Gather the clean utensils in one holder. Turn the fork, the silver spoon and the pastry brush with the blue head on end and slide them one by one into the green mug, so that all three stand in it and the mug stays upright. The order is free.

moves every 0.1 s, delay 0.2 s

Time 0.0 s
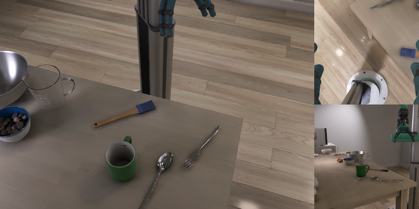C550 R523623425530588463417505444126t518426647i518574647m482574647r482426647e487500477

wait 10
R500503500
R500509500e500509500
R500518500e500518500
R500525500e501524499
R500527500e502525496
R500526500e502524497
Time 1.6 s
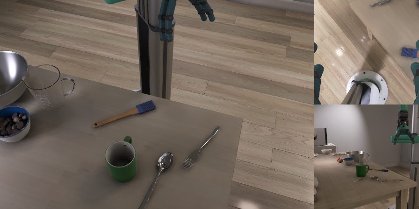C550 R523628425530588463417505444126t518426647i518574647m482574647r482426647e487503476

R500522500e500522500
R500518500e498520503
R500513500e496516506
R500506500
hold
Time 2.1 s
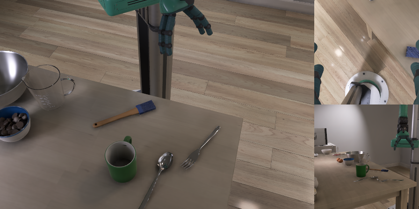C550 R523640425530588463417505444126t518426647i518574647m482574647r482426647e488515476

hold
hold
hold
R501503496499497503500t500503500i500497500m500497500r500503500
R502507492499493506500t500512500i500488500m500488500r500512500
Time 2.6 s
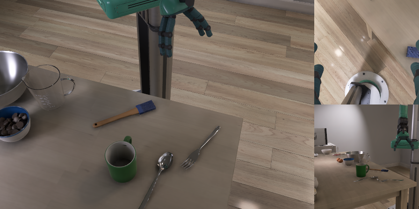C550 R523640425530588463417505444126t518426647i518574647m482574647r482426647e487517477

R505513486499487510500
R507517480499482514500t500510499i500490499m500490499r500510499
R509522475499477517500t500506499i500490499m500490499r500510499
R510524472499473518500t500505500i500489500m500489500r500511500
R511525470499472518500t500505500i500488500m500488500r500512500
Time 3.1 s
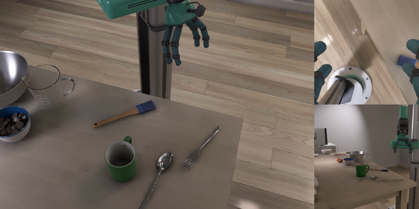C550 R525646419523592467431491428103t518440646i518560647m482560647r482440647e491521471

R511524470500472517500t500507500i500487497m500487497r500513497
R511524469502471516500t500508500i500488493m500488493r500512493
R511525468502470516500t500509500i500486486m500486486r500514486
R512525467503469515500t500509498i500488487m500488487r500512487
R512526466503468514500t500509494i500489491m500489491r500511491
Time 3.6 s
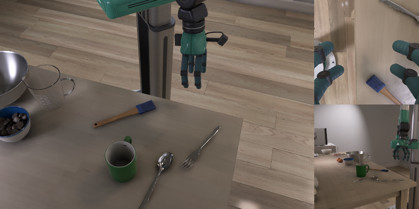C550 R529658406509596475473478406076t518449646i518542643m482542643r482458643e501535457

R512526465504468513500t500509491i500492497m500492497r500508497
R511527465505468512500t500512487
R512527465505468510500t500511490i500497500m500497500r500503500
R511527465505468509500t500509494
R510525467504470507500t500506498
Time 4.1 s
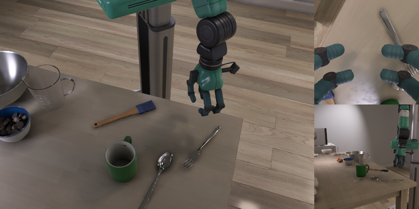C550 R535671389497599484532485406044t518465637i518526631m482526631r482474631e509555444

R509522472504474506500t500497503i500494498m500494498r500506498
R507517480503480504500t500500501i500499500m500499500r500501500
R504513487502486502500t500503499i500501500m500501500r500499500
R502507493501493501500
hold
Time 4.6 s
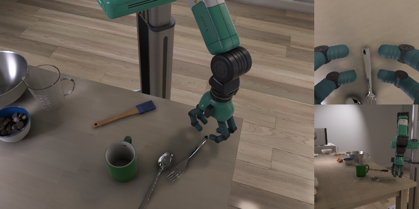C550 R540684374491599490575500433033t518472632i518522630m482522630r482478630e513579434

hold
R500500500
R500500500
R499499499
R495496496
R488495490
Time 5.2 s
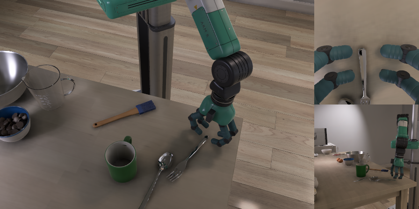C550 R540685372491599490577501436032t518476631i518524630m482524630r482476630e513583433

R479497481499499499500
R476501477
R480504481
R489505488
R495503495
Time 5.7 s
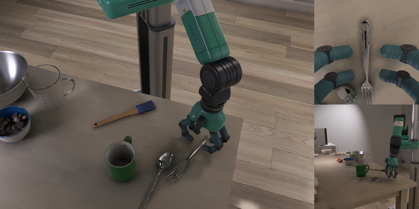C550 R533684366492599489578499437032t518476631i518524630m482524630r482476630e508583430

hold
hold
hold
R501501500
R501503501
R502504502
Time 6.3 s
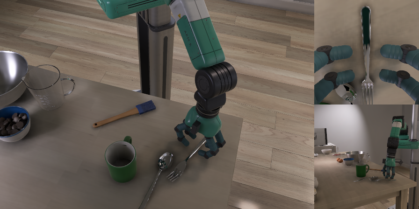C550 R530685363492599489578499437032t518476631i518524630m482524630r482476630e506586429

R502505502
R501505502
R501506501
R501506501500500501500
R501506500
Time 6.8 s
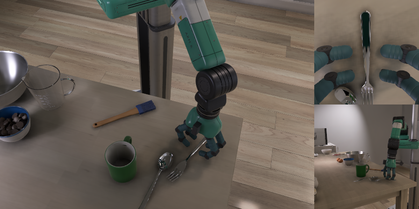C550 R531687363492599489578499437032t518476631i518524630m482524630r482476630e506587429

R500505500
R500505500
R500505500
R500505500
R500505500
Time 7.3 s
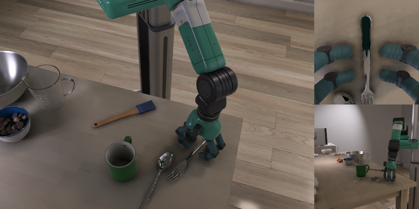C550 R531690364491599489578500437032t518476631i518524630m482524630r482476630e507590429

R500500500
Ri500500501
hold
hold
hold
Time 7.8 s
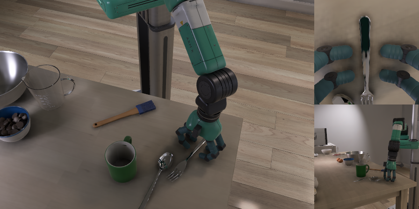C550 R531691363491599489578500437032t518476630i518524630m482524630r482476630e507590429

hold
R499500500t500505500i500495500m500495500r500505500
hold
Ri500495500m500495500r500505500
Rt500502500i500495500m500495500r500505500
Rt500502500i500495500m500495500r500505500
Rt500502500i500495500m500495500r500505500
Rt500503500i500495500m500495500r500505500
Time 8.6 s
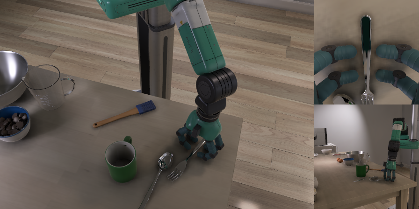C550 R531691364491599489578500437021t518481631i518518630m482519630r482482630e507590429

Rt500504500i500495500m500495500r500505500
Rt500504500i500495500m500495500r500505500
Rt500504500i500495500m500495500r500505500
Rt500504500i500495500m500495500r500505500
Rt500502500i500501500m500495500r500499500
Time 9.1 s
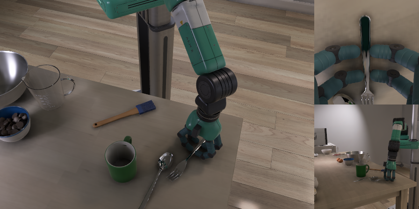C550 R531691364491599489578500437010t518485631i518512630m482512630r482488630e507590429

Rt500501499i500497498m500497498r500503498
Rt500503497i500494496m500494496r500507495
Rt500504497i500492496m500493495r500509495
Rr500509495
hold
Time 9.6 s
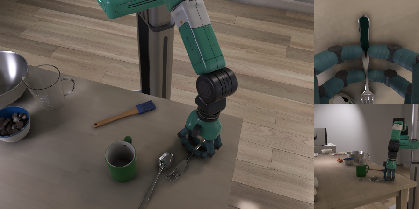C550 R531690364491599489578500437005t518488630i518509630m482509631r482489631e507590429

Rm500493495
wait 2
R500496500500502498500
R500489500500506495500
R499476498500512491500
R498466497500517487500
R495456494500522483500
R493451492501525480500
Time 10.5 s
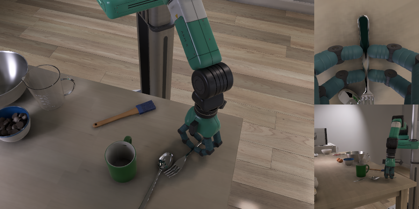C550 R531686363497599490572495431004t518488630i518509630m482509631r482490631e505585429

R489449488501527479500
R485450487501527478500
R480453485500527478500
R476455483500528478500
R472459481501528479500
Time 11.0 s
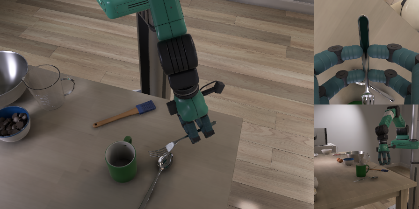C550 R527662359525596486531478408004t518488630i518509630m482509631r482490631e491565430

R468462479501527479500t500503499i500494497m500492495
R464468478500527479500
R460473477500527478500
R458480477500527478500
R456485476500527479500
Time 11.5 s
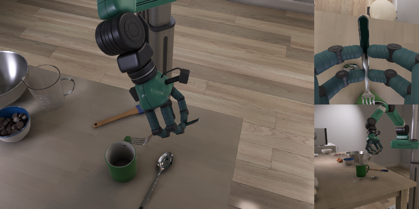C550 R511640347549580465470479407004t518488630i518509631m482509631r482490631e474552433

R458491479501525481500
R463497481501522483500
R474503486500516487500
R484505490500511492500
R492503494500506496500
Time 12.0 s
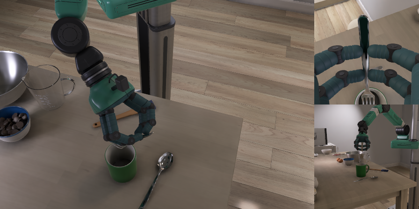C550 R491634336554563444429497429004t518488630i518509631m482509631r482490631e461551433

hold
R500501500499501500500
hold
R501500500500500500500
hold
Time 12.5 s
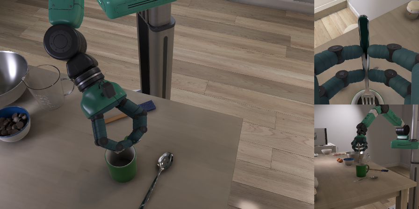C550 R488635334553559439424501435004t518488630i518509631m482509631r482490631e458553432

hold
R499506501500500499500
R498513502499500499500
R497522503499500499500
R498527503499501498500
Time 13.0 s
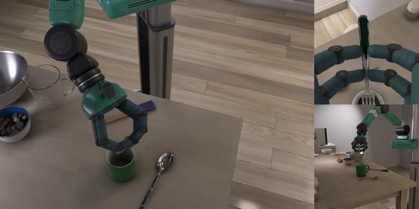C550 R488636334553559439424501435004t518488630i518509631m482509631r482490631e458553432

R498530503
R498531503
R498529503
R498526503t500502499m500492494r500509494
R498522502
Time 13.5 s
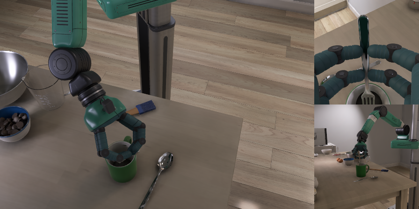C550 R486651335554557438424502436004t518488630i518509631m482509631r482490631e457561428

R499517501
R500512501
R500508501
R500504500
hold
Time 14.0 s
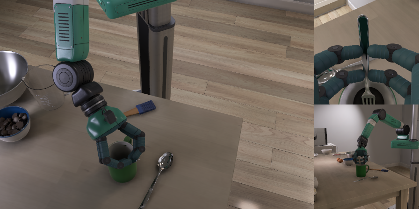C550 R486660336554557438424502436004t518488630i518509630m482509630r482490631e456567425

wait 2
Rt500501499i500497498m500496497r500505497
Rt500501500i500499500m500499500r500501500
Rt500498500i500502500m500502500r500498500
Rt500495500i500505500m500505500r500495500
Rt500489500i500512500m500512500r500489500
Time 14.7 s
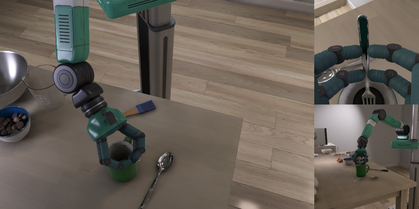C550 R486661336554557438424502436005t518488631i518509631m482509631r482490631e456568424

Rt500489501i500514500m500514500r500488500
Rt500493501m500510500
hold
Rt500500499i500502500
hold
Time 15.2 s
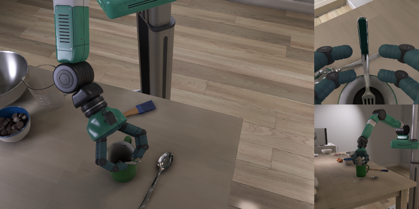C550 R486661336554557438424502436031t518476631i518523631m482523630r482477631e456568424

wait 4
R498496505503502501500
R497492510506506502500
R501486515511512504500
R506486519514517506500
R513488518514520508500
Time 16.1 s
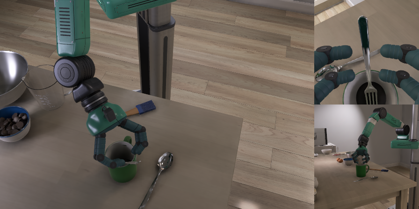C550 R485659338551560438421504438032t518476630i518524631m482524630r482476631e457565426

R517495517513521509500
R519498512511521509500
R517502509507519509500
R514503505503517508500
R513505504502516507500
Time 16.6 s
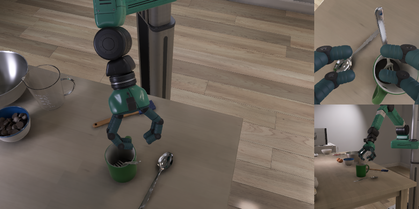C550 R490656346522578442405503469032t518476630i518524631m482524630r482476631e472551434

R513507504501518507500
R515511503499522508500
R517514500495527510500
R517518496491530510500
R514522493486531510500
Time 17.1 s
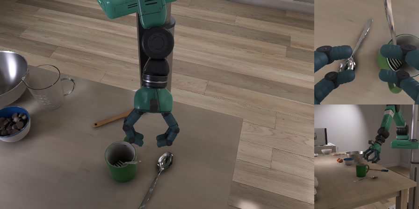C550 R497658348492581442400491501032t518476630i518524631m482524630r482476631e487553435

R508525490482531509500
R504527488479530507500
R499528487478525504500
R495528487480520502500
R494522489485514501500
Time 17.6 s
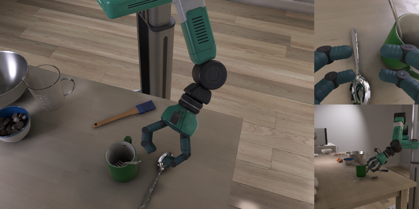C550 R501669344449562440418485555032t518476630i518524631m482524630r482476631e507579431

R495516493490509500500
R497508496494504500500
hold
hold
hold
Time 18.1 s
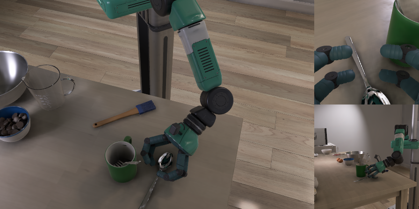C550 R499679340434547441433499575032t518476630i518524631m482524630r482476631e511604430

R500502499
R501505499
R501509499500501499500
R501510499
R500509499
R500507500
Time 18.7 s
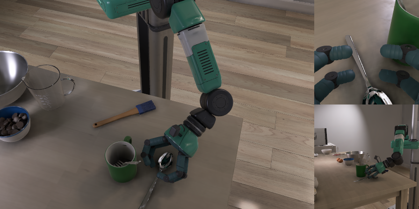C550 R499681339434547441434500575032t518476630i518524631m482524630r482476631e511607430

hold
R500501500
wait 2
Rt500506500i500495500m500495500r500505499
hold
Ri500495500m500495500r500505500
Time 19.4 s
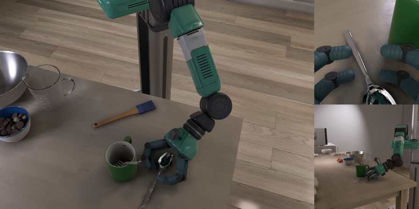C550 R499684339434547442434500575032t518476630i518524631m482524630r482476631e511610430

Rt500502500i500495500m500495500r500505500
Rt500502500i500495500m500495500r500505500
Rt500502500i500495500m500495500r500505500
Rt500503500i500495500m500495500r500505500
Rt500503500i500495500m500495500r500505500
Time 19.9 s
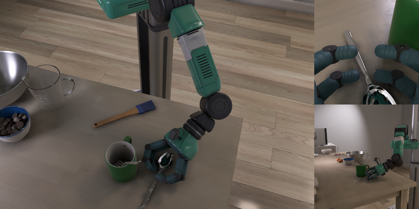C550 R499683339434547442434500575019t518482630i518518631m482517631r482483631e511610430

Rt500504500i500495500m500495500r500505500
Rt500504500i500495500m500495500r500505500
Rt500504500i500495500m500500499r500500499
Rt500504500i500495500m500501499r500499499
Rt500504500i500496500
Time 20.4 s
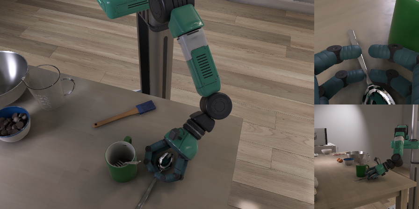C550 R499683339434547442434500575007t518487631i518510631m482511631r482489631e511610430

Rt500504500
Rt500504500
Rt500501499i500497498m500498499r500502499
R501500502501500499500t500501498i500495497m500496499r500504499
R503501505502500498500
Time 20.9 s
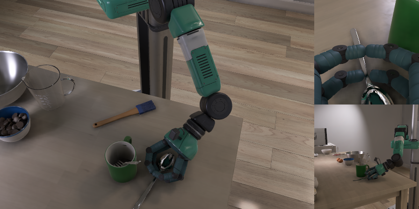C550 R499683339434547442434500575000t518493631i518506632m482511630r482489630e511610430

R506501510504500497500t500502499
R508501516505500495500t500502499
R511501521507500493500
R513501525508500491500
R515501528509500490500
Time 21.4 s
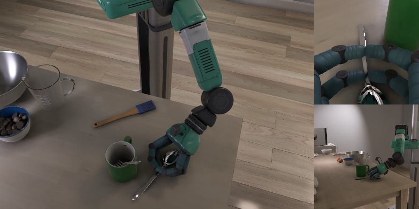C550 R501684344437554444434500575000t518492631i518504631m482509630r482490630e512604430

R515501529509500489500
R515501529509500489500i500497498
R514501528509500490500
R514501526509500491500t500501499
R513501523508500492500
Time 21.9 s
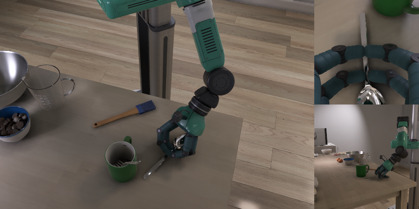C550 R508685357447570452434500575000t518492631i518505631m482509630r482490630e514588433

R510501519507501493500
R507501514505501495500
R504501508503500496500
hold
hold
